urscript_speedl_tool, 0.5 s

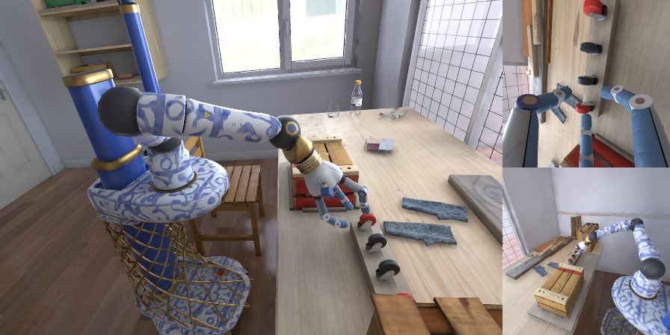R 198 413 496, 58 78 -21, -64 61 47, 50, tips 0 -33 146, 29 16 146, -28 17 146. Base. Camera 1333, -5 48 88, 99 10 0

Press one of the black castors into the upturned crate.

speedl(in_tool([0.114, -0.047, 0.068, 0.26, -0.27, -0.57]), a=5)
rq_move(165)
set_thumb([0.000, 0.000, 0.000])
set_index([0.000, 0.000, 0.000])
set_middle([0.000, 0.000, 0.000])
set_base([0.000, 0.000, 0.000])
